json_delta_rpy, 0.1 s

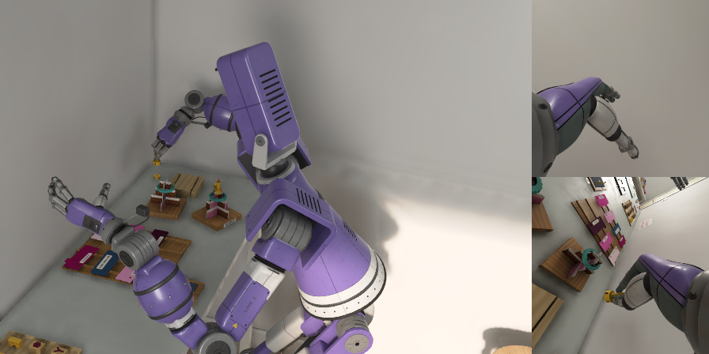R 432 -544 162, 49 -17 -86, 33 94 0, 0, tips 15 37 124, 16 58 126, 7 45 65, -10 42 58. L 549 133 412, 28 -95 17, -93 -31 -22, 96, tips 15 12 123, 21 -106 124, 4 -106 125, -13 -107 122. Base. Camera 255 1474 1166, -9 -88 -47, -100 5 8

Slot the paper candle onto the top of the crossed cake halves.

{"right": {"position": {"x": -7.1, "y": 16.7, "z": -0.9}, "rotation": {"roll": 0.1, "pitch": 0.1, "yaw": 5.9}}}
